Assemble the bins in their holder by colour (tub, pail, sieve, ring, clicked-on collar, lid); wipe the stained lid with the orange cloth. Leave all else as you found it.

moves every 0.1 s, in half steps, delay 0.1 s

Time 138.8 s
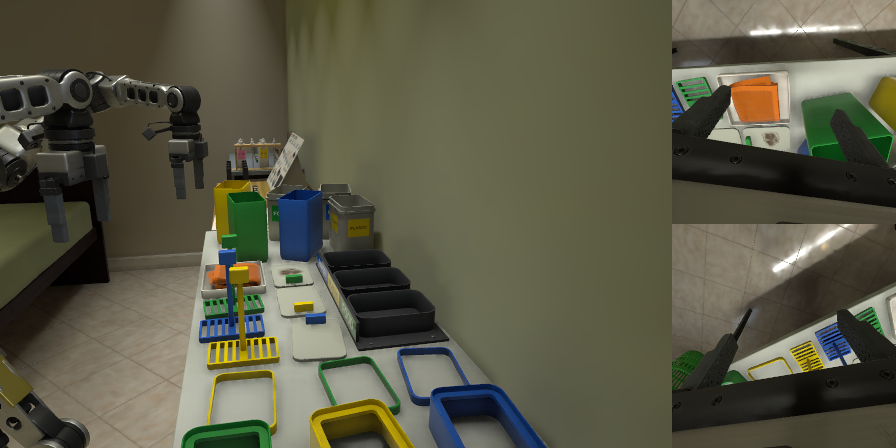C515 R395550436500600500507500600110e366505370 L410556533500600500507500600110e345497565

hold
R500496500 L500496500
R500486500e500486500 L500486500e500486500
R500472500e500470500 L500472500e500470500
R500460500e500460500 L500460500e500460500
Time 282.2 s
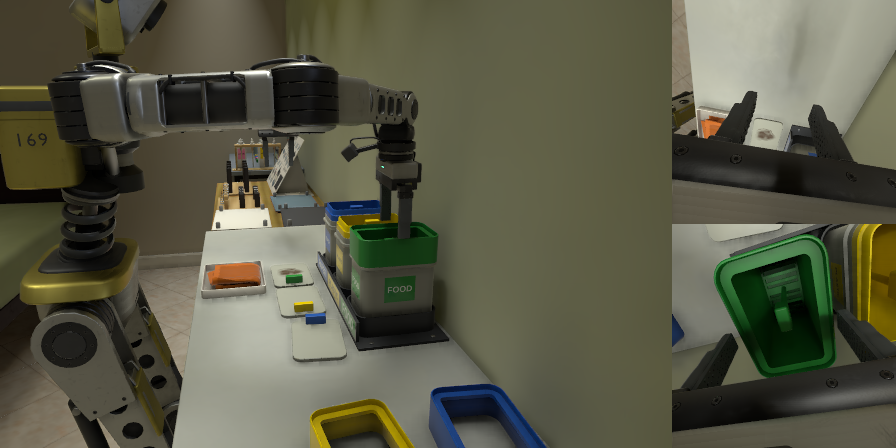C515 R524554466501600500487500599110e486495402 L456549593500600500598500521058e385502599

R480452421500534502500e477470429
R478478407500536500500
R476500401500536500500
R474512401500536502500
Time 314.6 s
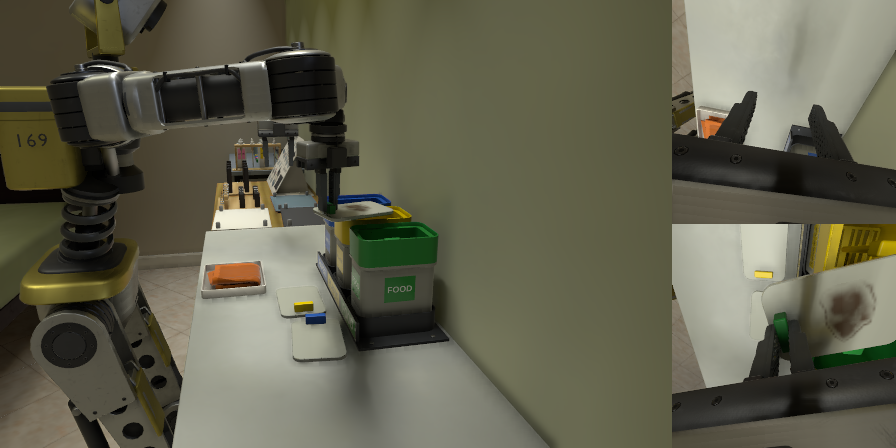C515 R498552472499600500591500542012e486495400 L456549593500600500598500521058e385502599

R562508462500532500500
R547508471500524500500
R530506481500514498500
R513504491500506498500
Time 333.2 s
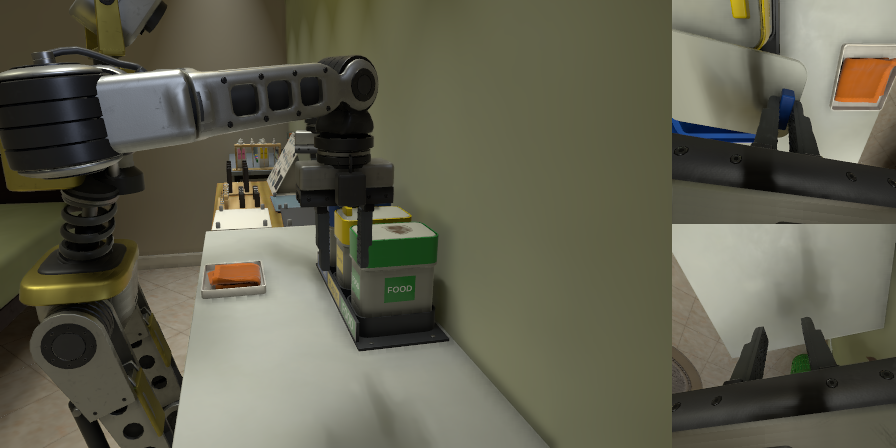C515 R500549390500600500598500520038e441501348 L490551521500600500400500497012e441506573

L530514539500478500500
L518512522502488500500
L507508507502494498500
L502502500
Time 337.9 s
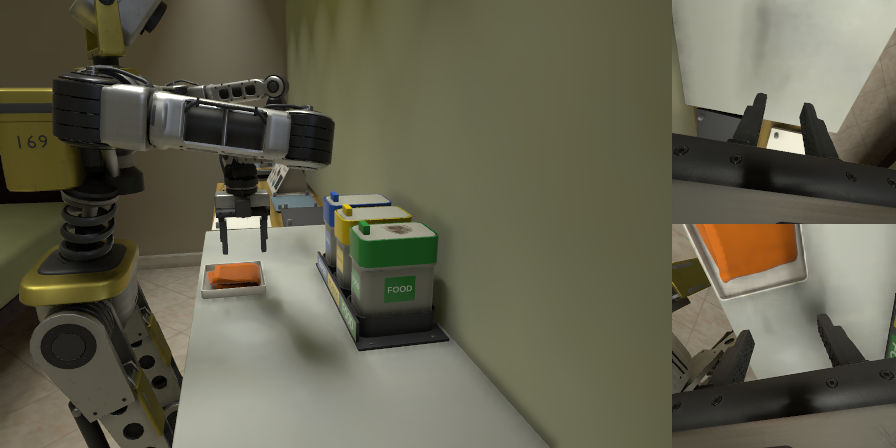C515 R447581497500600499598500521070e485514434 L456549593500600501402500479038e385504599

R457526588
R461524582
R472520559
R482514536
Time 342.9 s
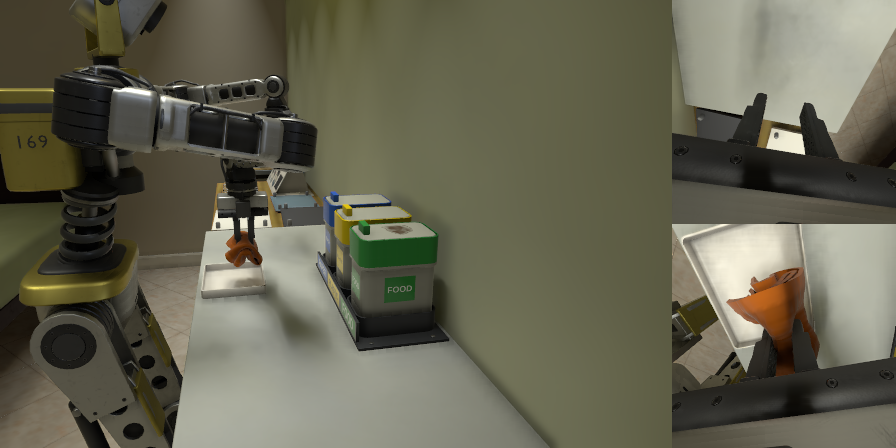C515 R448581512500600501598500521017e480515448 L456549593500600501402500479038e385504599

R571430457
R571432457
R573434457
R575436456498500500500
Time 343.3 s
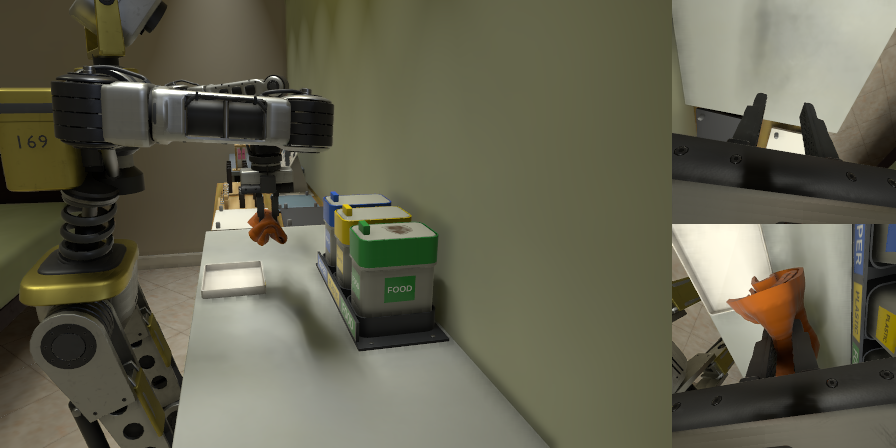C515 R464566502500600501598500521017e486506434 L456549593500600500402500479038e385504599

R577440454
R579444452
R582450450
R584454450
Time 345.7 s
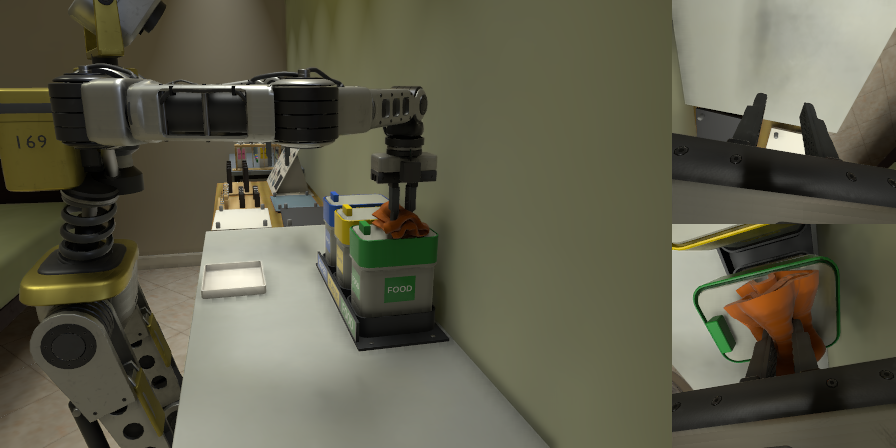C515 R529556466500600501598500521017e487502406 L456549593500600501402500479038e385504599

R490510519
R471510507
R467510490
R488510481
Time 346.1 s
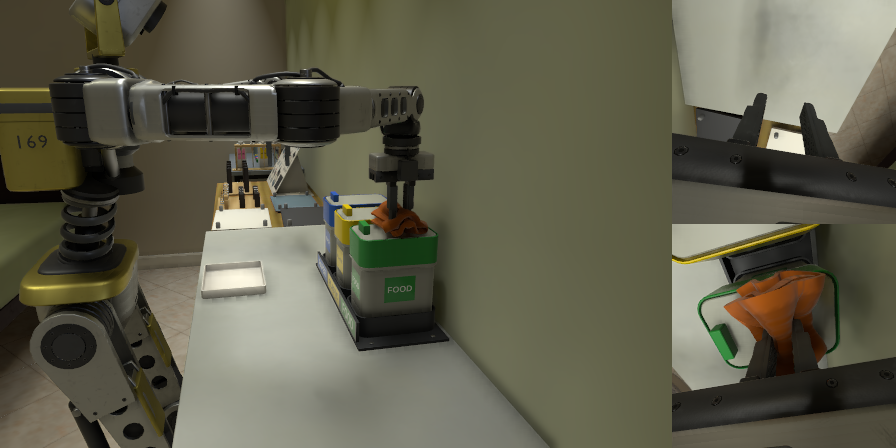C515 R526556468501600501598499521017e487502406 L456549593500600501402500479038e385504599

R514510481
R529510495
R529510511
R506510519
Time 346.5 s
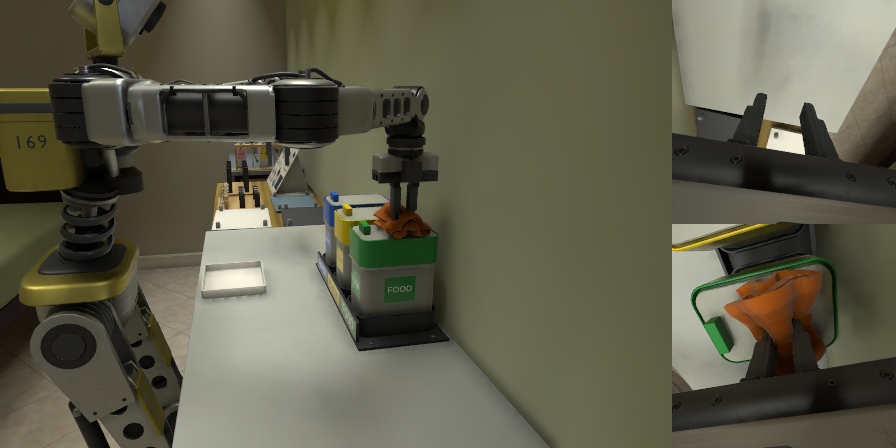C515 R530556466500600501598500521017e488502407 L456549593500600501402500479038e385504599

R480510516
R468510501
R469510485
R494510479
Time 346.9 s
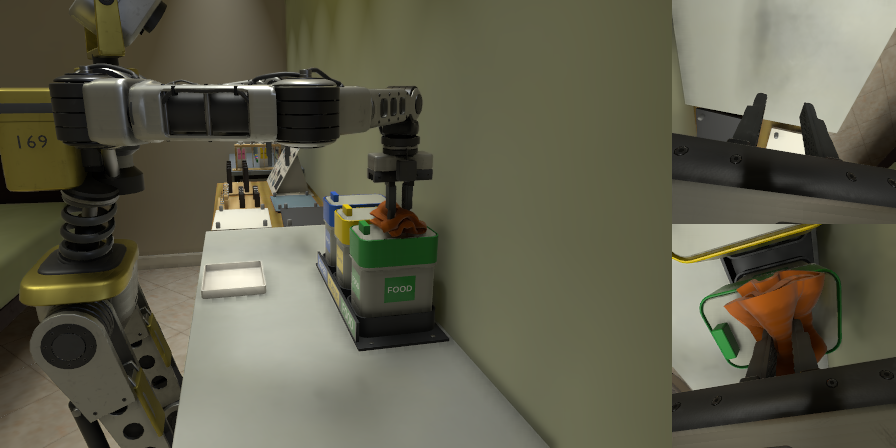C515 R526556467501600501598499521017e487502405 L456549593500600501402500479038e385504599

R522510486
R532510503
R526510517
R500510518
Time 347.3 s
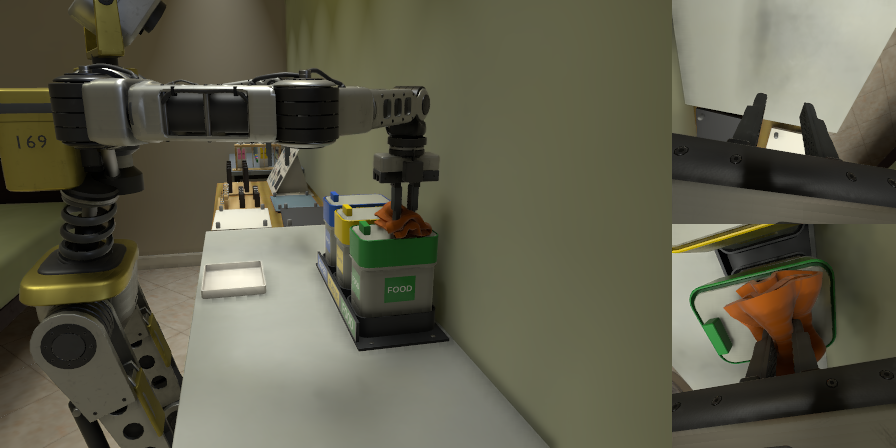C515 R530556467500600500598500521017e488502409 L456549593500600501402500479038e385504599

R475510509
R469510493
R476510479
R502510480
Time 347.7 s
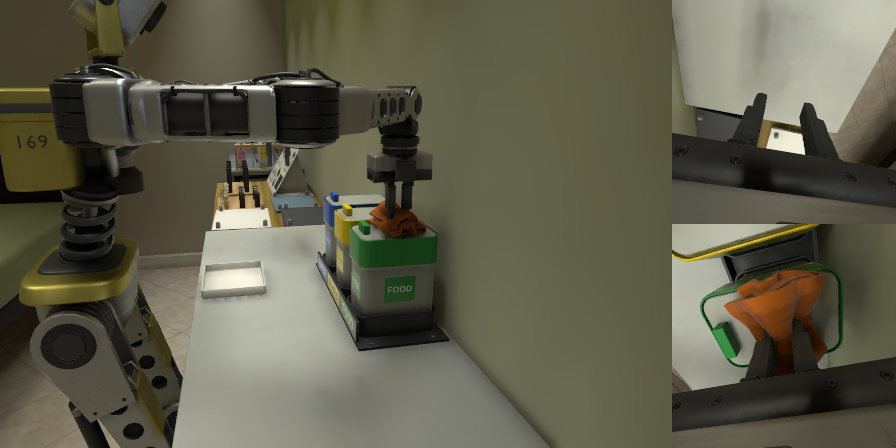C515 R526556467501600501598499521017e488502407 L456549593500600501402500479038e385504599

R525510491
R527510509
R518510522
R492510519
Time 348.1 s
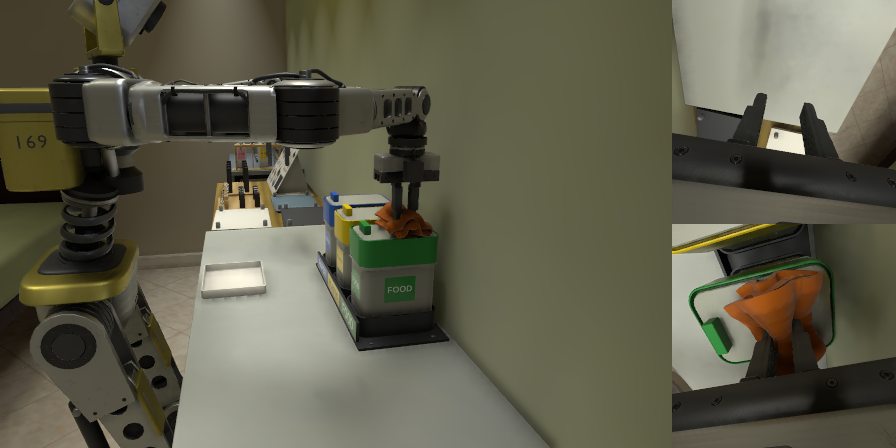C515 R530556468500600500598500521017e488502409 L456549593500600501402500479038e385504599

R471510507
R467510490
R474510483
R485510486
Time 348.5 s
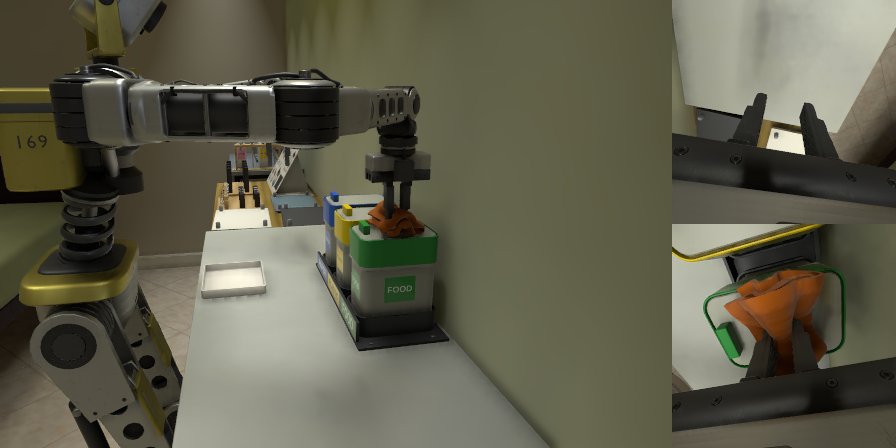C515 R525556467501600501598499521017e487503405 L456549593500600501402500479038e385504599

R493510493
hold
hold
R498496498
R496476500
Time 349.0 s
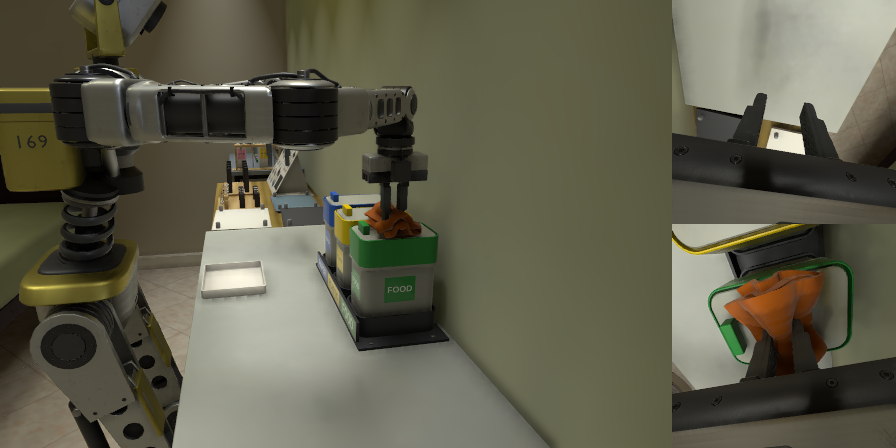C515 R524556466501600501598499521017e487502404 L456549593500600501402500479038e385504599

R491446505e498468500
R479422512
R452430531
R429458549
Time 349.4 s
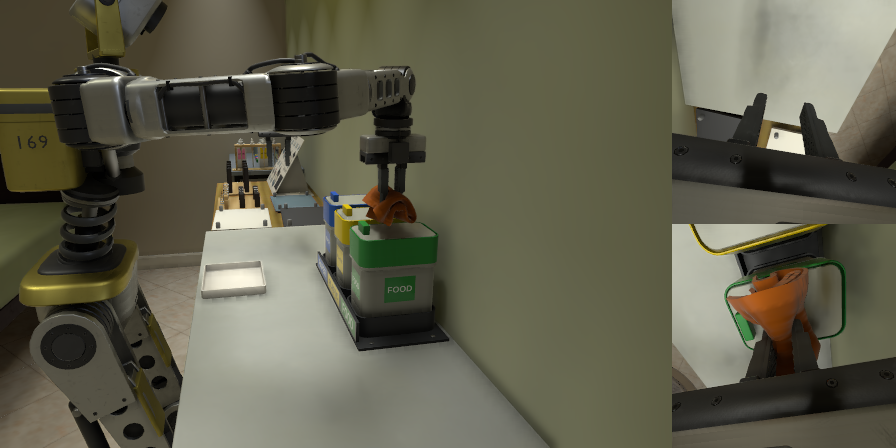C515 R521544468501600501598499521017e487495405 L456549593500600501402500479038e385504599

R418490556
R414514557
R414530557
R414538555
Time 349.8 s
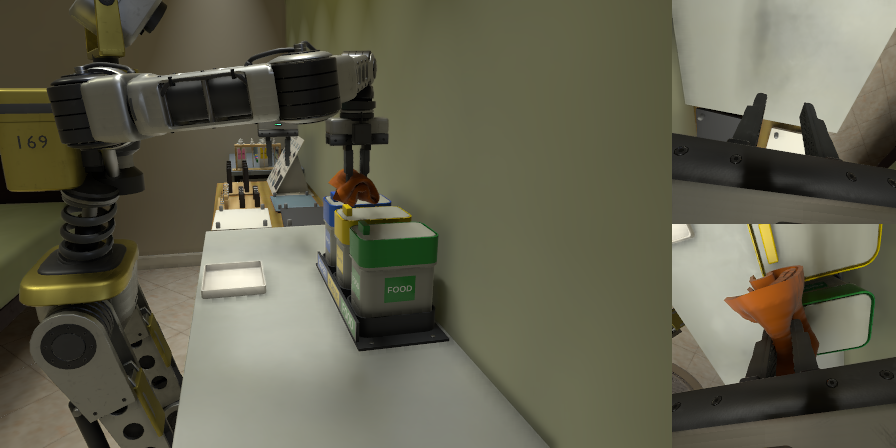C515 R505542479501600500598499521017e487495410 L456549593500600501402500479038e385504599

R416544554
R418548552
R418552550
R421554548
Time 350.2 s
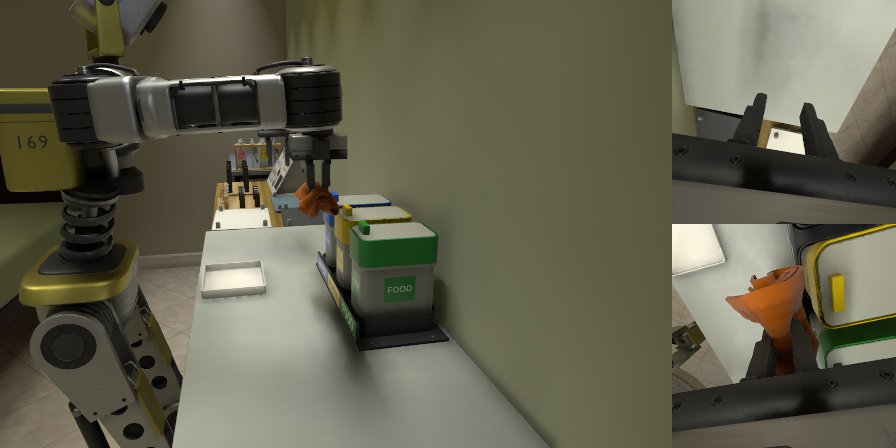C515 R484553493500600500598500521017e488500422 L456549593500600501402500479038e385504599

R421558546
R423562544
R425564542
R425564542
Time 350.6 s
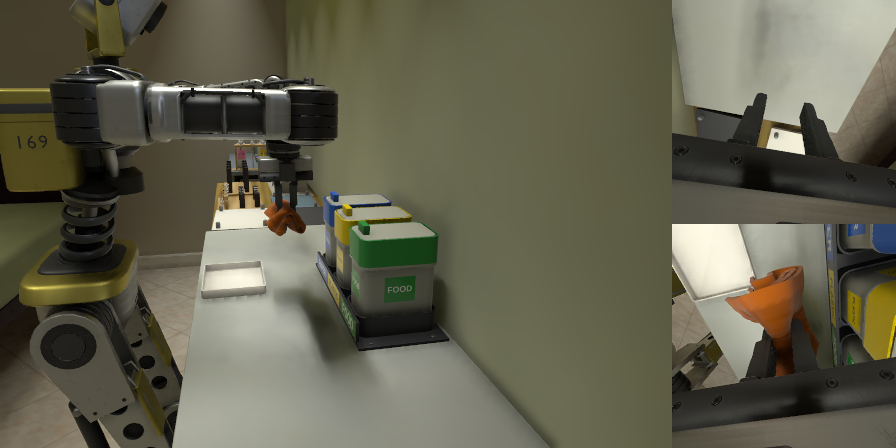C515 R469564502500600500598500521017e487505432 L456549593500600501402500479038e385504599

R425566540
R425568540
R427568541
R427566541
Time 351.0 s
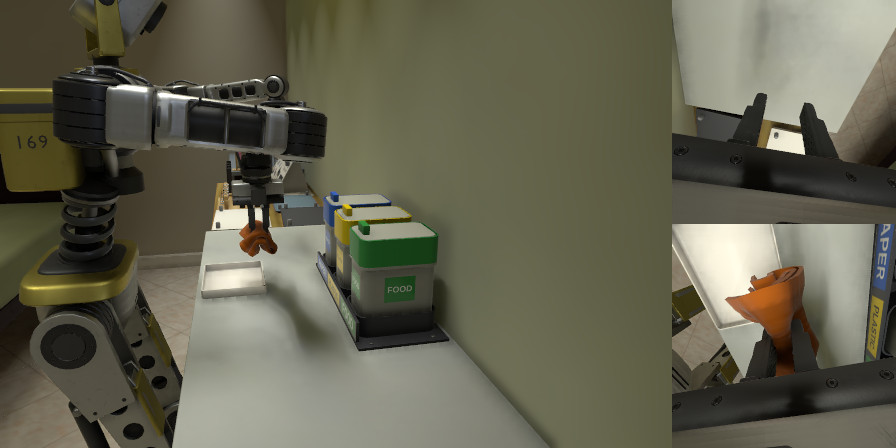C515 R450581512500600500598500521017e479516449 L456549593500600501402500479038e385504599

R434562535
R445558530
R468554517
R491550505
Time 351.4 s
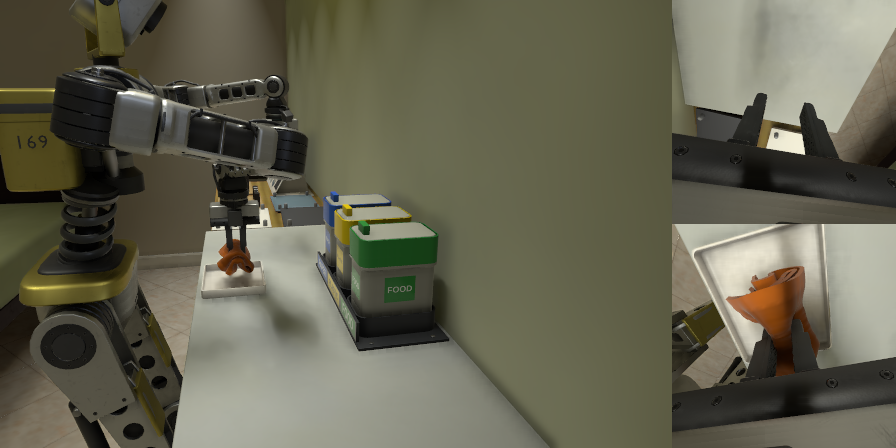C515 R438593519500600500598500521017e473523458 L456549593500600501402500479038e385504599

R500542500
R500534500
R500518500
hold
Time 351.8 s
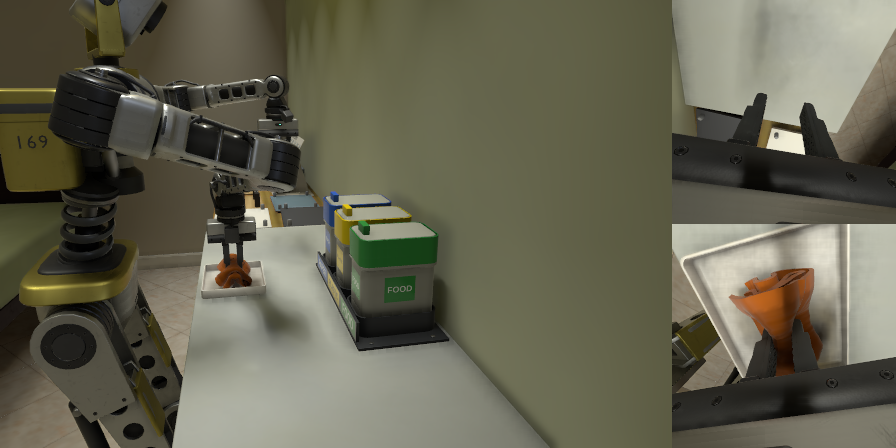C515 R436603520500600500598500521017e470528459 L456549593500600501402500479038e385504599

hold
hold
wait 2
R500500500500502500540
R500498500500502500540
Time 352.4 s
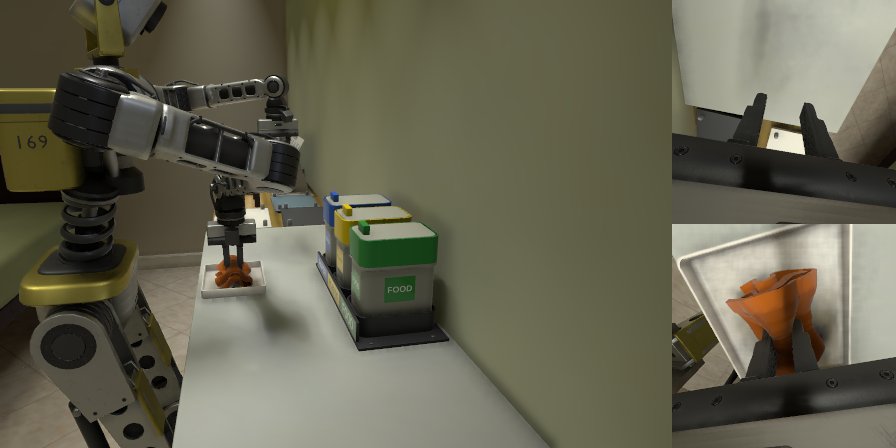C515 R436603519500600500598500521021e470528459 L456549593500600501402500479038e385504599

R500496500500500500534
R500494500
R500482500
R500466500
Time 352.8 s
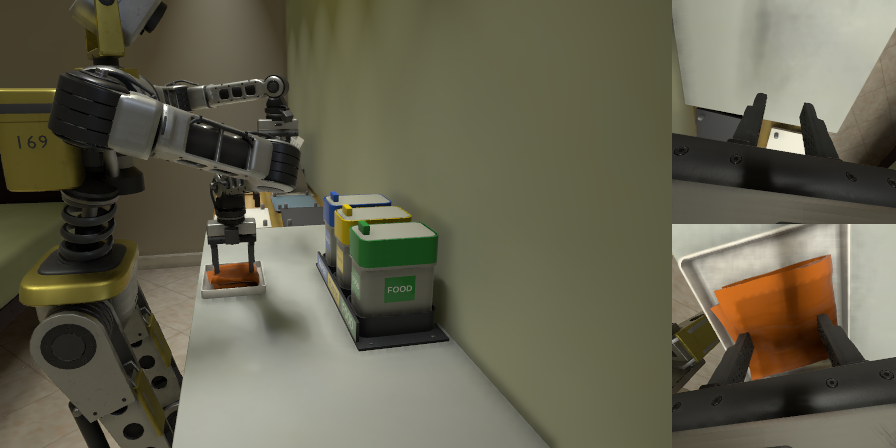C515 R436602519500600500598500521070e470528459 L456549593500600501402500479038e385504599

R500448500
R500438500
R500448500
R500466500
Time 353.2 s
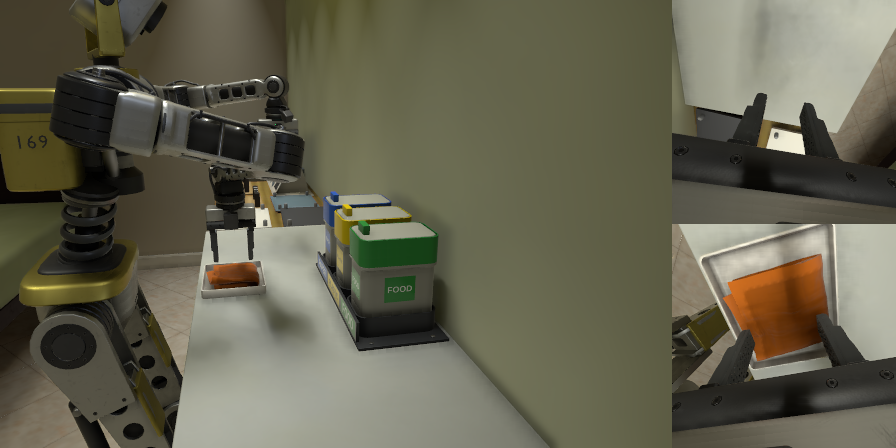C515 R436590519500600500598500521070e473521459 L456549593500600501402500479038e385504599

R500484500
hold
R500500500
hold
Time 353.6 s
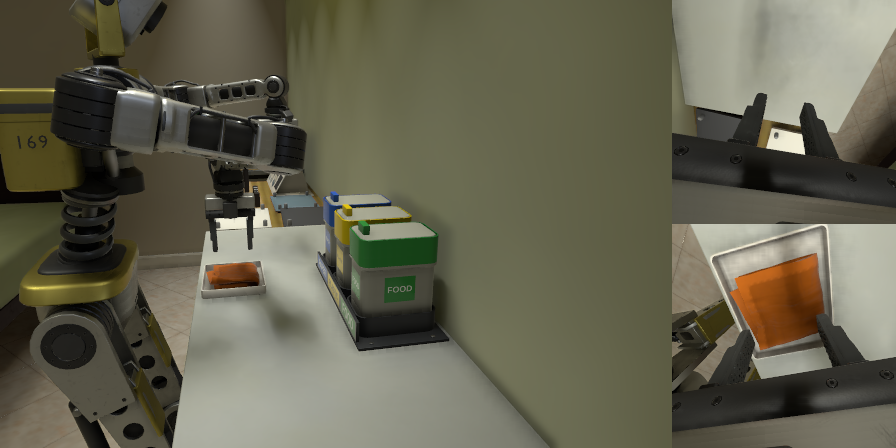C515 R436587519500600500598500521070e473520459 L456549593500600501402500479038e385504599

hold
hold
hold
hold
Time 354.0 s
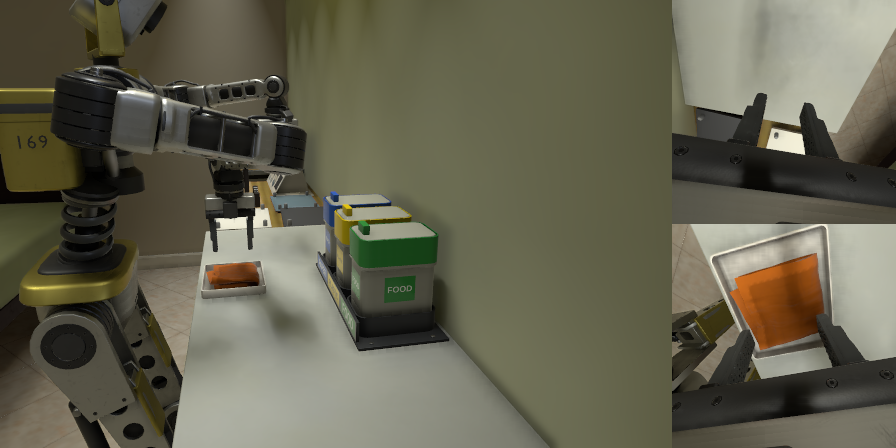C515 R436587519500600500598500521070e473520459 L456549593500600501402500479038e385504599

hold
hold
hold
hold
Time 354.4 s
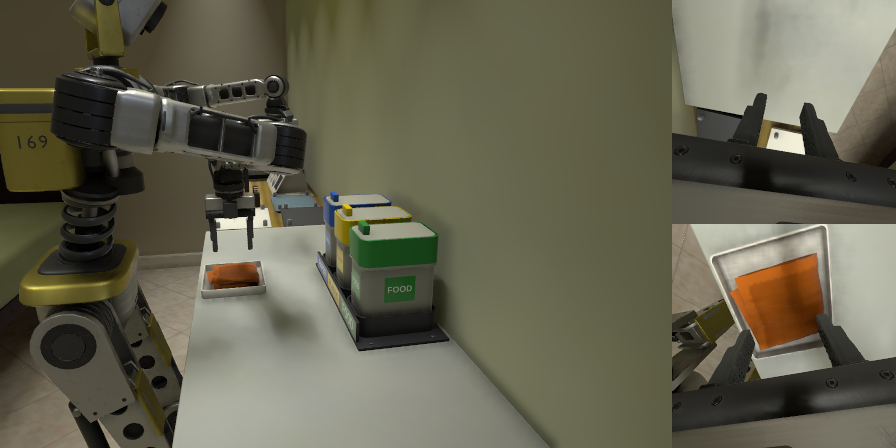C515 R436587519500600500598500521070e473520459 L456549593500600501402500479038e385504599

done
